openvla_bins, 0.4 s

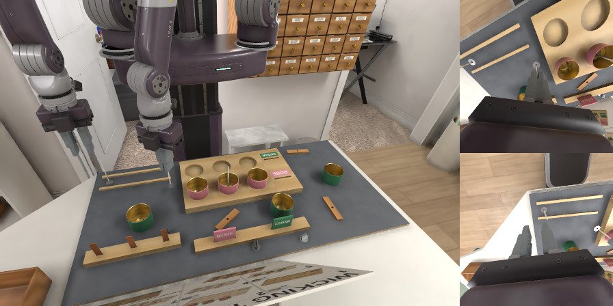R -378 -12 603, -1 78 62, 95 -19 26, 24. L -163 30 607, -1 78 62, 94 22 -26, 2. Base. Camera 513, 1 -79 -62

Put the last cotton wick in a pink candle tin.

144 134 144 128 128 128 65 173 89 103 128 128 128 1 128 128 128
